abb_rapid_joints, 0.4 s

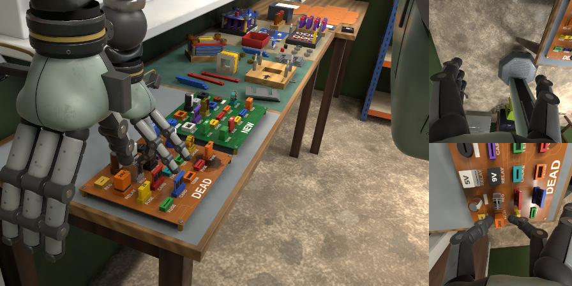R joints 100 7 -114 88 -68 12 -7, 514 -2 70, -4 0 -100, -100 3 4, 26, tips 0 -22 145, 23 103 129, 0 21 146, -23 102 129. L joints 135 55 -125 133 -76 20 -107, 399 270 216, 0 0 -100, 0 -100 0, 126, tips 0 76 145, 23 -74 147, 0 -74 147, -23 -74 147. Torso joints 658. Base. Camera 179 535 471, 27 -82 -51, -93 -36 8
T_ROB_R: MoveAbsJ [99.6,7.0,-113.8,87.8,-67.9,12.4,-7.3], vmax, fine, tool0;
T_ROB_R: g_MoveTo 25.6;
T_ROB_R: Set_thumb [0.0,-22.1,144.7];
T_ROB_R: Set_index [23.0,102.5,129.1];
T_ROB_R: Set_middle [0.0,21.2,146.4];
T_ROB_R: Set_ring [-23.0,102.5,129.2];
T_ROB_L: MoveAbsJ [135.0,54.8,-125.4,133.0,-75.7,19.8,-107.1], vmax, fine, tool0;
T_ROB_L: g_MoveTo 126.1;
T_ROB_L: Set_thumb [0.0,75.7,144.9];
T_ROB_L: Set_index [23.0,-74.0,146.6];
T_ROB_L: Set_middle [0.0,-74.0,146.6];
T_ROB_L: Set_ring [-23.0,-74.0,146.6];
Set_torso [658.0];
Set_base [0.0,0.0,0.0];

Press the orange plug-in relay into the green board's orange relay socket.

T_ROB_R: MoveAbsJ [96.4,2.3,-114.8,82.1,-66.5,11.6,-7.8], vmax, fine, tool0;
T_ROB_R: g_MoveTo 25.8;
T_ROB_R: Set_thumb [0.0,-22.2,144.4];
T_ROB_R: Set_index [23.0,102.4,129.1];
T_ROB_R: Set_middle [0.0,22.0,146.4];
T_ROB_R: Set_ring [-23.0,102.6,129.5];
T_ROB_L: MoveAbsJ [134.9,54.8,-125.3,133.0,-75.7,19.8,-107.0], vmax, fine, tool0;
Set_base [0.0,0.1,0.0];
